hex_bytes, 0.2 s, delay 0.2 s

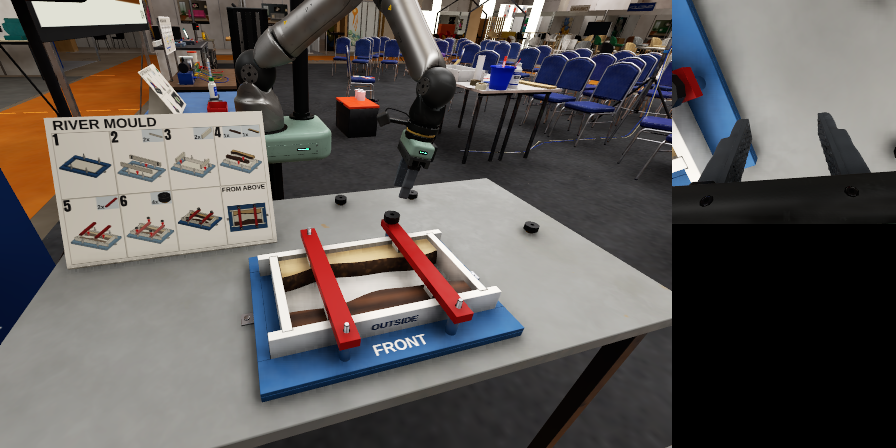R 165 324 685, -18 98 -1, -3 0 100, 55. Base. Camera 437, 1 53 85, 100 -3 0

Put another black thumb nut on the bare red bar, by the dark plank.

76C8B58088AF85551F808800800800
